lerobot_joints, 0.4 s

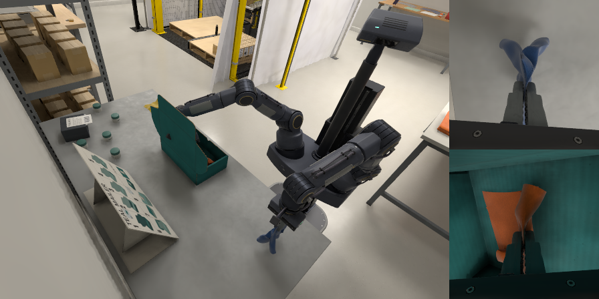R joints 9 51 -43 62 42 88 -48, 531 -381 36, 0 54 -84, 0 -84 -54, 3. L joints -24 42 -17 70 -9 73 13, 561 137 132, 0 0 -100, 0 -100 0, 3. Torso joints 425. Base. Camera 1037 265 885, -53 -49 -69, -74 67 10
{"right_j1.pos": 9.2, "right_j2.pos": 51.2, "right_j3.pos": -43.0, "right_j4.pos": 61.6, "right_j5.pos": 41.7, "right_j6.pos": 87.7, "right_j7.pos": -47.9, "right_grip.pos": 2, "left_j1.pos": -23.6, "left_j2.pos": 41.6, "left_j3.pos": -17.3, "left_j4.pos": 69.9, "left_j5.pos": -8.8, "left_j6.pos": 73.4, "left_j7.pos": 12.8, "left_grip.pos": 2, "t1.pos": 425.4, "forward.pos": 0.0, "left.pos": 0.0, "turn_left.pos": 0.0}

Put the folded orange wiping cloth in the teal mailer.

{"right_j1.pos": 9.7, "right_j2.pos": 51.7, "right_j3.pos": -42.7, "right_j4.pos": 61.3, "right_j5.pos": 41.8, "right_j6.pos": 87.5, "right_j7.pos": -48.1, "right_grip.pos": 16, "left_j1.pos": -23.6, "left_j2.pos": 41.6, "left_j3.pos": -17.3, "left_j4.pos": 69.9, "left_j5.pos": -8.8, "left_j6.pos": 73.4, "left_j7.pos": 12.7, "left_grip.pos": 0, "t1.pos": 425.4, "forward.pos": 0.0, "left.pos": 0.1, "turn_left.pos": 0.0}
